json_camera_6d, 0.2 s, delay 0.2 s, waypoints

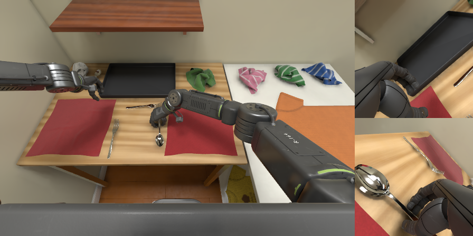R -87 33 739, 0 54 84, -99 10 -6, 17, tips 13 25 104, 20 55 105, 5 55 105, -8 34 55, -18 33 50. L -328 -99 633, 0 54 84, 0 84 -54, 32, tips 12 -17 104, 20 -62 106, 5 -62 105, -8 -34 56, -18 -33 50. Base. Head 0 57. Camera 1503, 0 -54 -84
{"right": {"position": [-0.087, 0.033, 0.739], "rotation": [0.113, 0.835, -0.539, -0.994, 0.095, -0.061], "gripper": 0.017, "thumb": [0.013, 0.025, 0.104], "index": [0.020, 0.055, 0.105], "middle": [0.005, 0.055, 0.105], "ring": [-0.008, 0.034, 0.055], "little": [-0.018, 0.033, 0.050]}, "left": {"position": [-0.328, -0.099, 0.633], "rotation": [1.000, -0.001, 0.000, 0.000, 0.842, -0.540], "gripper": 0.032, "thumb": [0.012, -0.017, 0.104], "index": [0.020, -0.062, 0.106], "middle": [0.005, -0.062, 0.105], "ring": [-0.008, -0.034, 0.056], "little": [-0.018, -0.033, 0.050]}, "base": [0.000, 0.000, 0.000], "head": [-0.001, 0.999]}

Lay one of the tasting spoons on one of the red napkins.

{"right": {"position": [-0.088, 0.033, 0.739], "rotation": [0.113, 0.835, -0.539, -0.994, 0.095, -0.061], "gripper": 0.005, "thumb": [0.013, 0.032, 0.105], "index": [0.020, 0.048, 0.105], "middle": [0.005, 0.048, 0.105], "ring": [-0.008, 0.034, 0.056], "little": [-0.017, 0.033, 0.050]}, "left": {"position": [-0.329, -0.098, 0.633], "rotation": [1.000, 0.000, 0.000, 0.000, 0.842, -0.539], "gripper": 0.032, "thumb": [0.012, -0.017, 0.105], "index": [0.020, -0.062, 0.106], "middle": [0.006, -0.062, 0.105], "ring": [-0.008, -0.034, 0.056], "little": [-0.018, -0.033, 0.049]}, "base": [0.000, 0.000, 0.000], "head": [-0.001, 0.998]}
